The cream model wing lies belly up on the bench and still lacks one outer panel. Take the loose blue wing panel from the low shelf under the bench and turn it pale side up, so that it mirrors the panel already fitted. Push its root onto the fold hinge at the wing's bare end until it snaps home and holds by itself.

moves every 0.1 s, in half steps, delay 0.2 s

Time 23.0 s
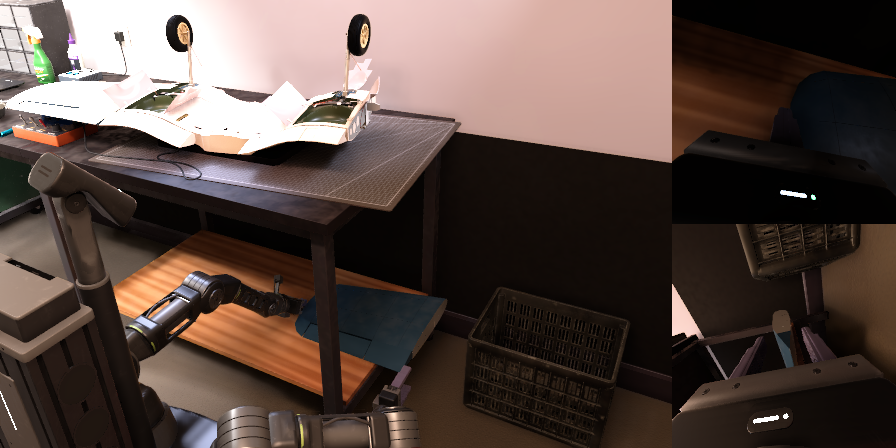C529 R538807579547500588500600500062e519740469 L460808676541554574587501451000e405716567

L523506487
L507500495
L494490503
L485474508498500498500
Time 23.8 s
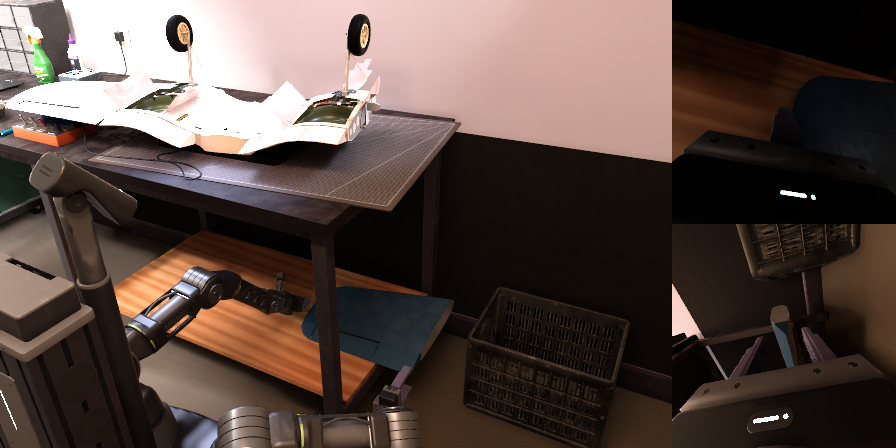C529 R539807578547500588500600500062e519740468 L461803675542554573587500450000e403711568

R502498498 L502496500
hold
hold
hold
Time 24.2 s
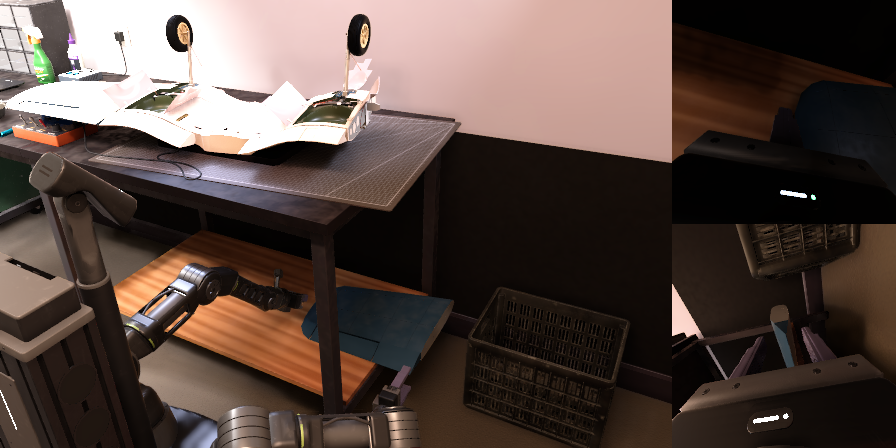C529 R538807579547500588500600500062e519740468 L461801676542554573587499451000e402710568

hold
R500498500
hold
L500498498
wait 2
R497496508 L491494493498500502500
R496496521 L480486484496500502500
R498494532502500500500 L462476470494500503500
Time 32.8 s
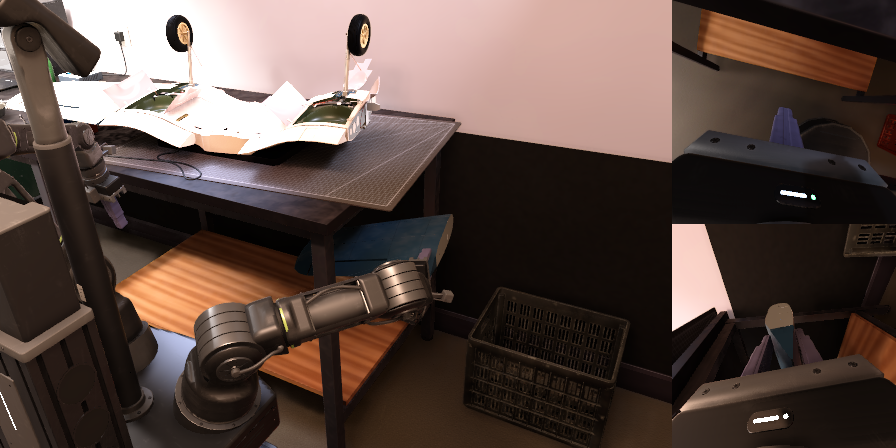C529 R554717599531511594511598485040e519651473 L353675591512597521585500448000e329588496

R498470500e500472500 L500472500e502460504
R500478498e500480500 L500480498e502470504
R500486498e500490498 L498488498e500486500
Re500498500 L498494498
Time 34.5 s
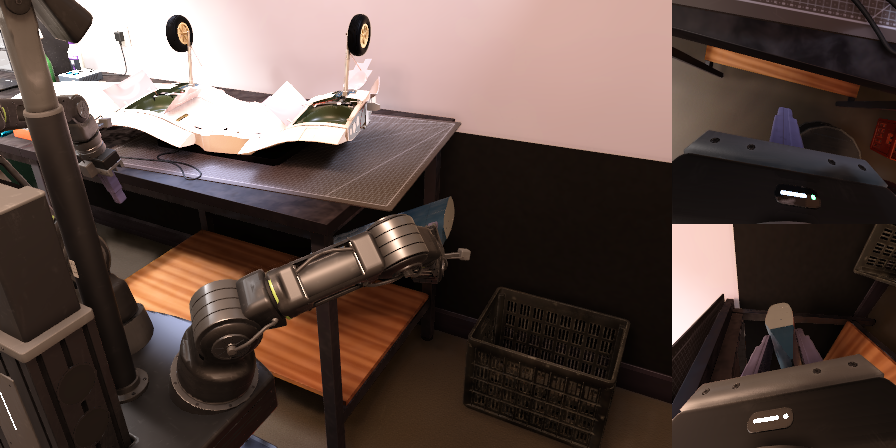C529 R559693594522526594532589468040e517623467 L357657593515595527586501449000e328580493

R516446482481488474500 L523446511507498495500
R516448484483488474500 L524448513509498495500
R514450484483488474500 L526448515509500495500
R511452487481490472500 L528450517507500495500
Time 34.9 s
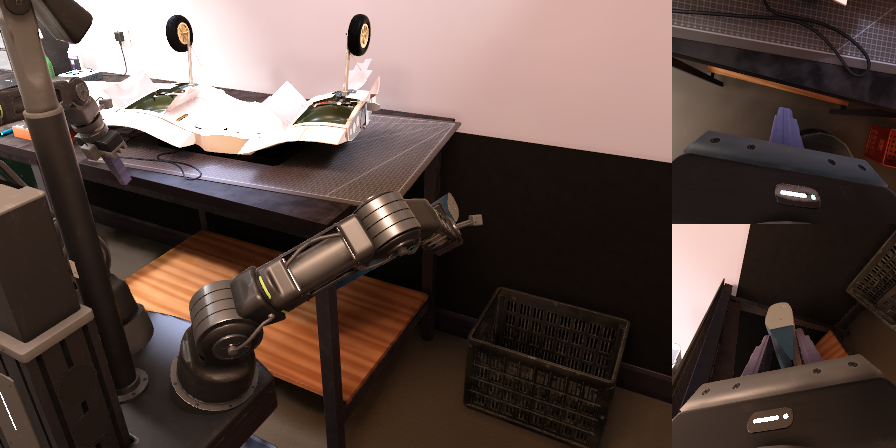C529 R563682590519538591553574458040e512612466 L363645595518593532587501450000e328581492

R511452487480492470500 L528452519507498495500
R509452487482492470500 L529452521509498495500
R507454487482490470500 L531452521509500495500
R505456489482492470500 L533454520507500495500
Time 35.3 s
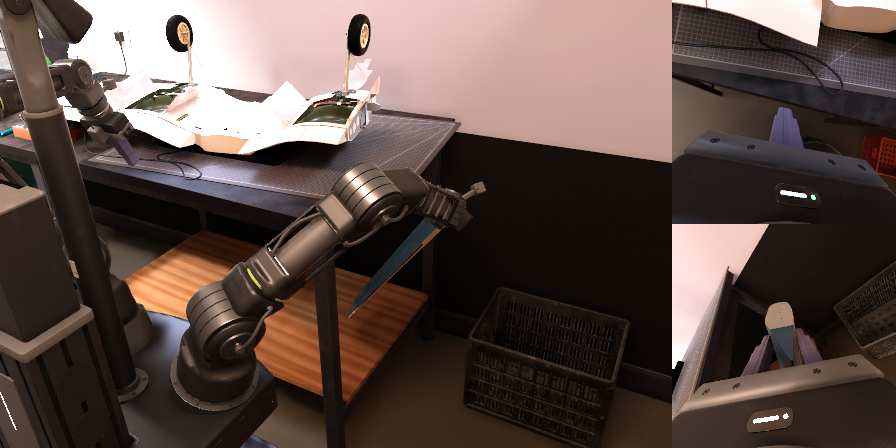C529 R566672587521548585571552453040e503601469 L369634600520590538587501451000e329580494

R503456492484492470500 L533454522507498495500
R499456494484492470500 L533456522509498495500
R499458494484494468500 L535456522509500495500
R497460494484494468500 L535458524509498495500
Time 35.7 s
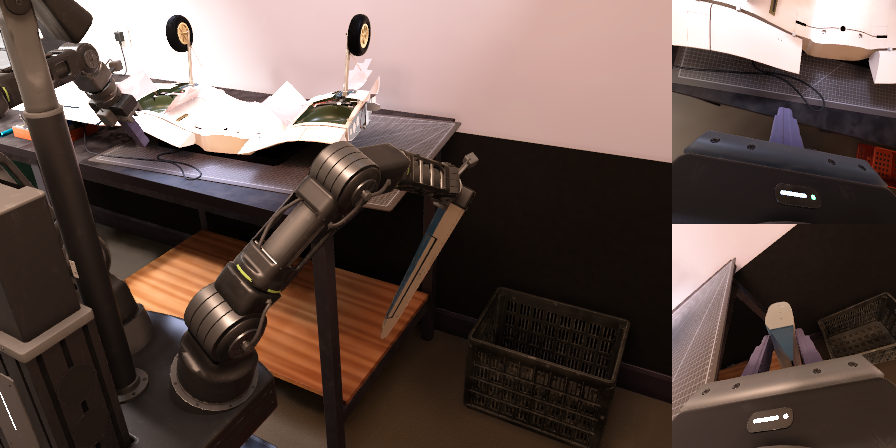C529 R567662585528554579584526453040e495594471 L377624605523587544588501452000e331579498

R495460494486492467500 L537460526509498495500
R493460495486492467500 L537462526509500495500
R491458495486494465500 L539464526509500495500
R490460497486494465500 L539468528509498495500
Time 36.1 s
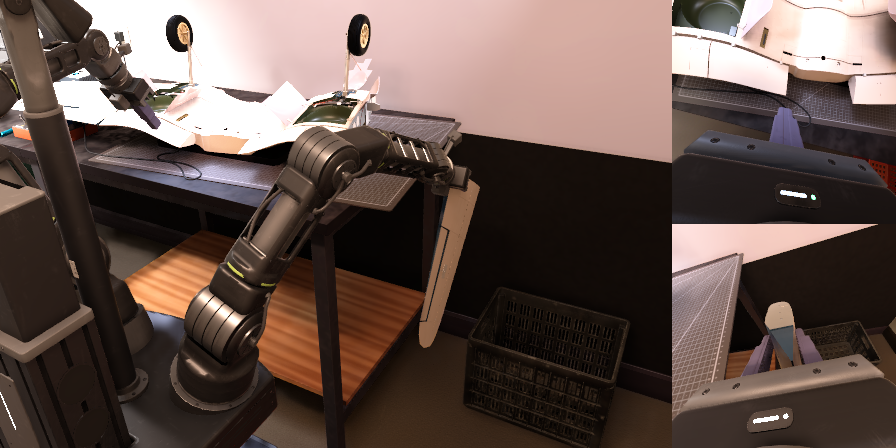C529 R566654583538555574590497456040e487588472 L385615611526583549588501453000e333578503

R490460497486494465500 L540472530511498495500
R490462499486492465500 L542476531511500495500
R488462499488492465500 L544482531509500495500
R486464500488492465500 L544488533509498495500
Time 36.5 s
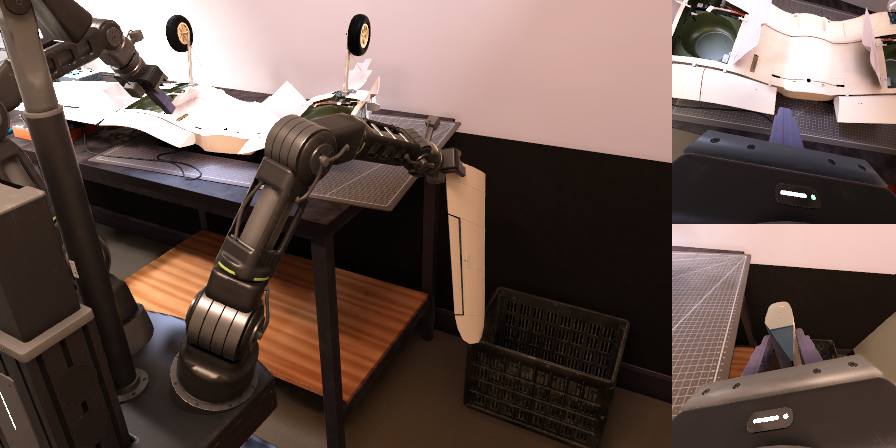C529 R564645583550552570587467463040e478583474 L394609617528578556588501453000e336577508

R484464500490492465500 L542492535509498495500
R482466502490492463500 L543496537509498495500
R482466502490492463500 L544500535509500495500
R480468504490490465500 L542504535509500495500
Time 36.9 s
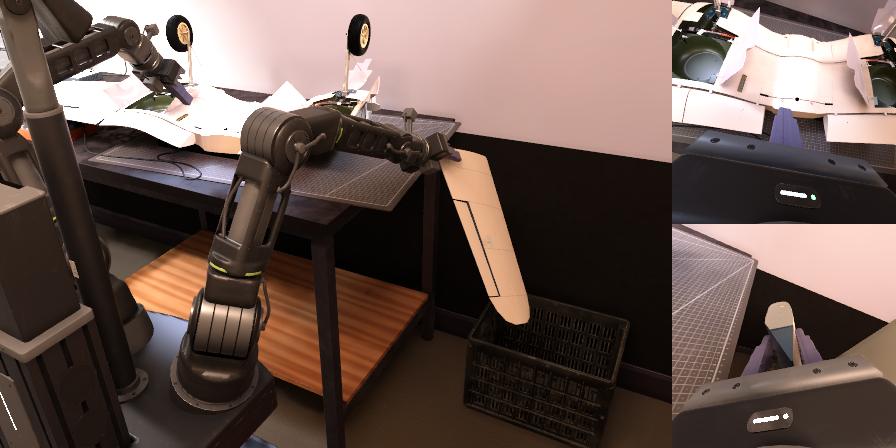C529 R561638583559543569576441472040e468580476 L404607626530573561589501455000e340576515

R478470504492488465500 L540506536509498495500
R474472505494488464500 L541506538509498495500
R472474505494488466500 L541506540509500495500
R469476508494486466500 L539506540509500495500
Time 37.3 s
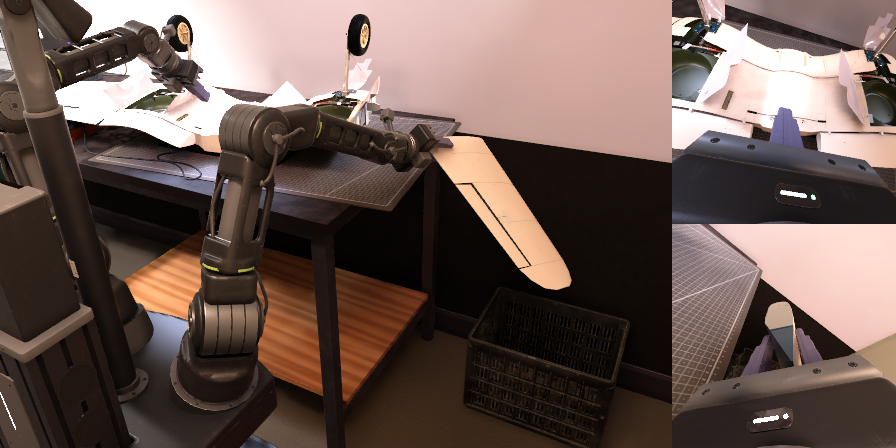C529 R557631584563531571558421482040e461578477 L414608634532568566590501456000e344576522

R467478510496484466500 L539506540507498495500
R463482510496482468500 L539504540507498495500
R461486511499480470500e511496489 L539504540508500497500
R457488513501478470500e515498490 L535504542508500497500
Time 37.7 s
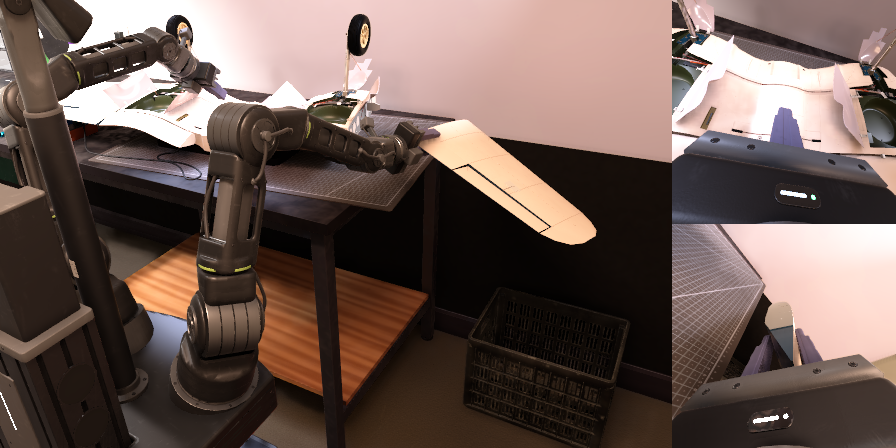C529 R550627587561517577537408491040e459578476 L423610643534563570590500456000e350578530

R457490513501478470500 L535502542507498495500
R453492515501478470500 L535502540506498497500
R453492515503478471500 L533500539506500497500
R457494513505478475500 L526500531506500497500
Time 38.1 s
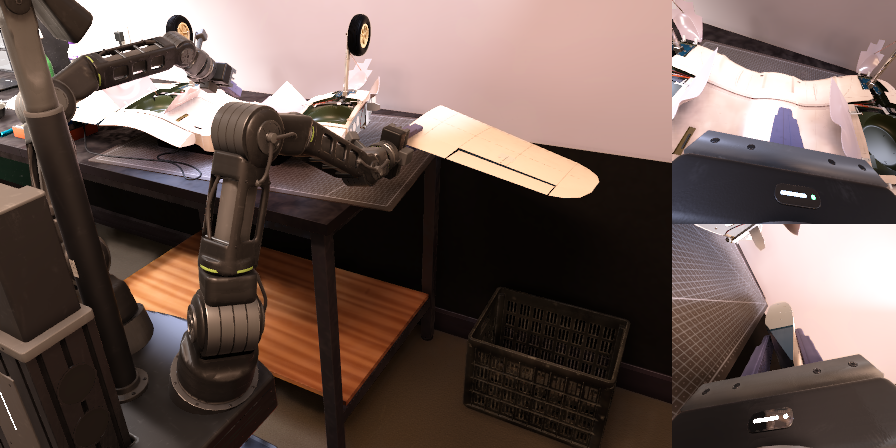C529 R540625590549505587516401496040e461577474 L431611653535559573590500457000e357581539

R463494510504482479500 L519498524
R473496507502488484500 L514498515504500498500
R482496504503492490500 L507498509
R492496499503496494500 L502498504
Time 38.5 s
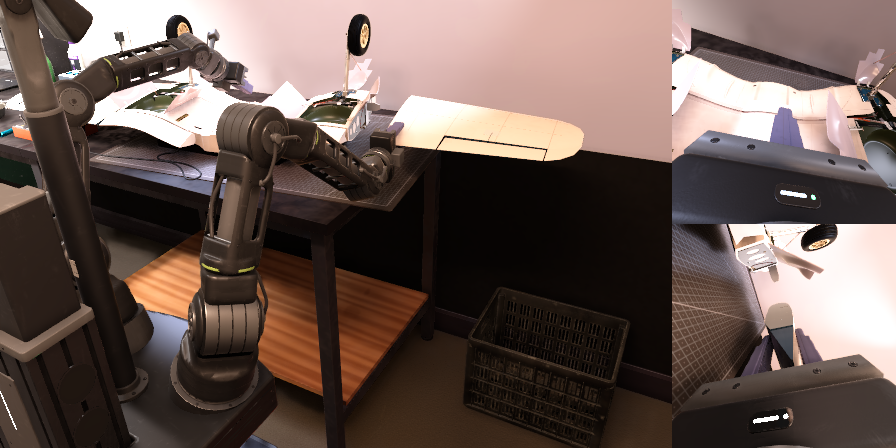C529 R531624593535495593499400495040e462578477 L437611660535557574590500457000e361583543

hold
hold
R500496498500500498500
hold
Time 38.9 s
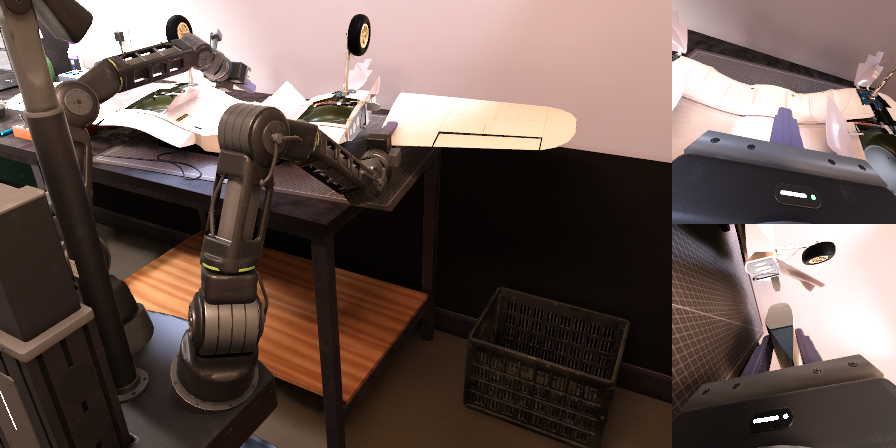C529 R530624593533493594496400494040e463579477 L438612661536556575590500457000e361584544

R500496498502500496500 L500498496
L498498496
hold
hold
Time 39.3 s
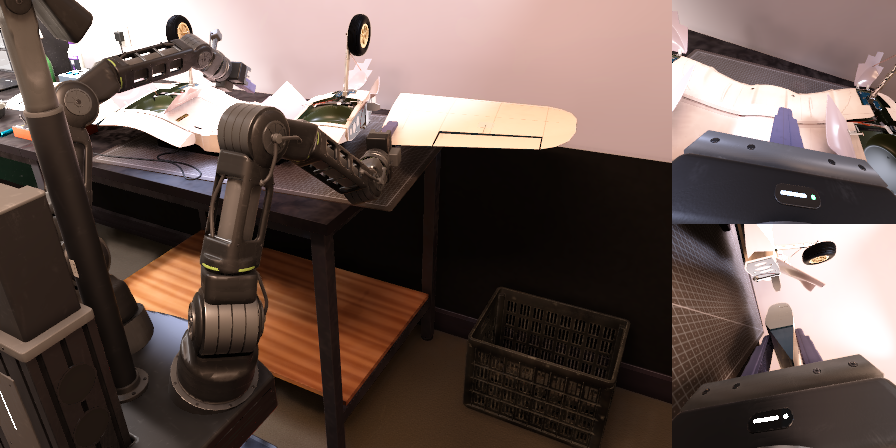C529 R530624593532493594495400494040e463579477 L438611661536556575590500457000e361583544

hold
R494498501
R488498503
R479500508500500496500
R473504511
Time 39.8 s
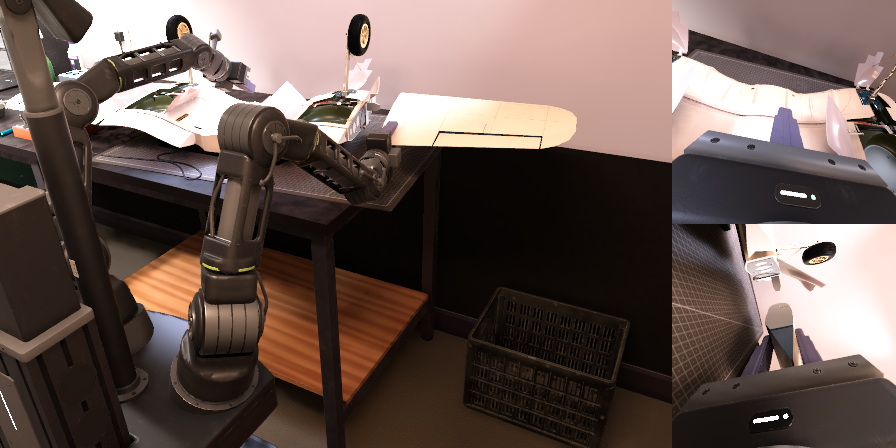C529 R529624594533493594495400494040e462579477 L438611661536556575590500457000e361583544

R469504512502500496500
R469502510502500496500
R477500507500500496500
R485500506
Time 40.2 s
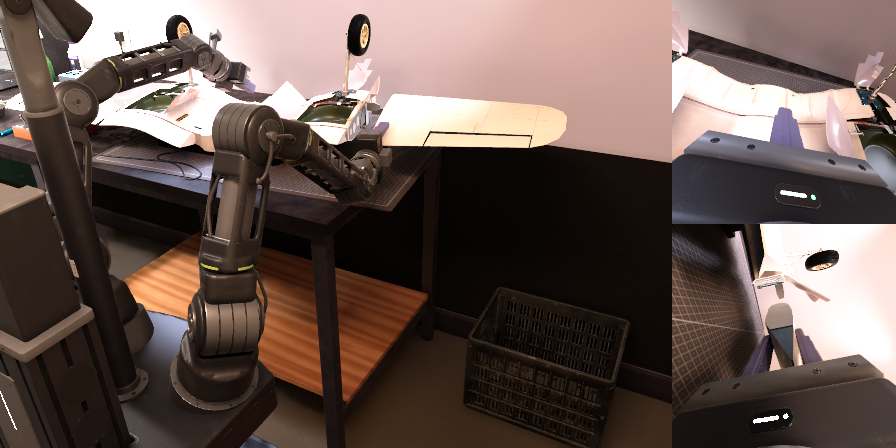C529 R523625597533493594493400495040e459579479 L438612661536556575590500457000e361583544

hold
hold
hold
R498496498
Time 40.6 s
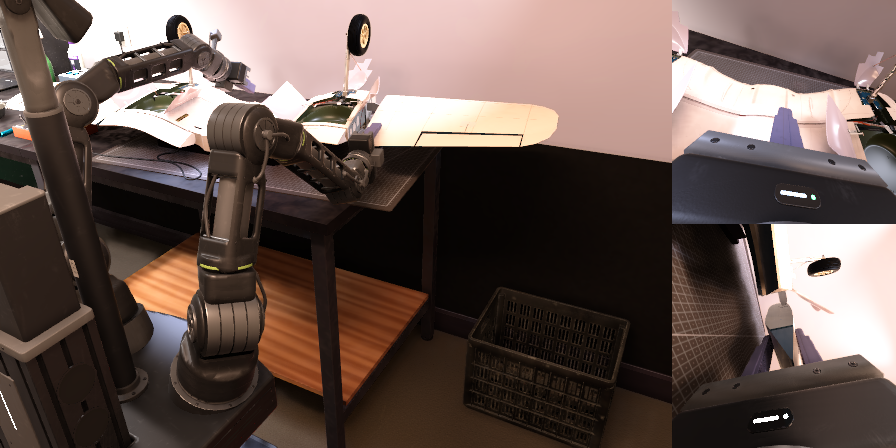C529 R521626598533493594493400496040e458579479 L438612661536556575590500457000e361583544

hold
R496496498502500496500
R496496498
R494496499
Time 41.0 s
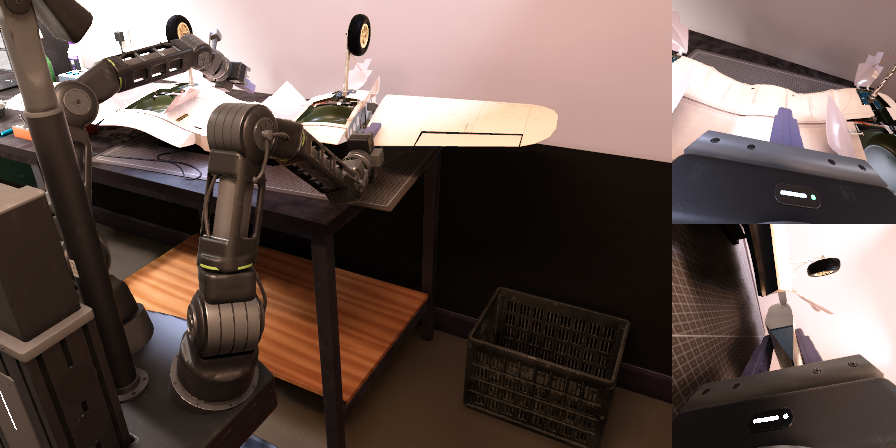C529 R520626598533493594492400495040e458579480 L438612661536556575590500457000e361583544

R490496501
R490498501
R490498501
R488498503
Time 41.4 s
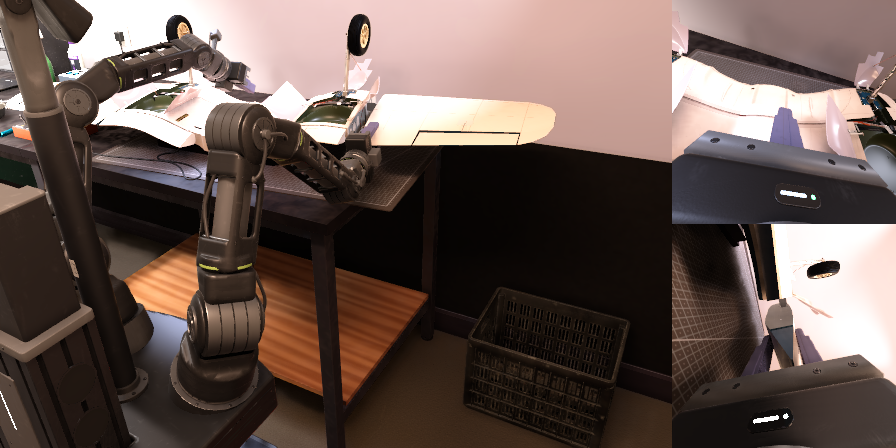C529 R519626598533493594492400495040e457579480 L438611661536556575590500457000e361583544

R484498504
R482496504
R481496506
R483498506
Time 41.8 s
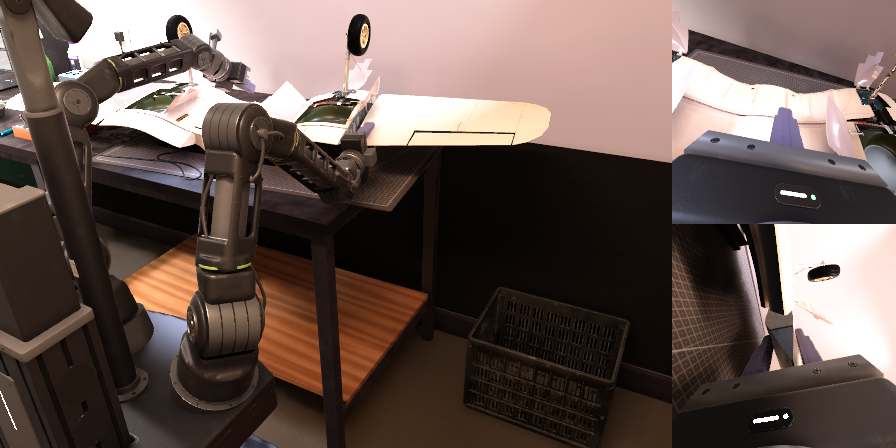C529 R516626600533493594492400495040e456578480 L438612661536556575590500457000e361583544

R484498504
R486496504
R490496501
R494496501
